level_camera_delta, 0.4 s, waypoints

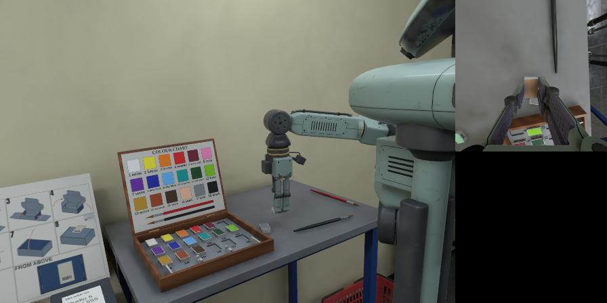R 135 351 897, 0 100 0, 26 0 -97, 24. Base. Camera 422, -1 20 98, 100 6 0

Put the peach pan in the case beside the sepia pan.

R427488447500556500490
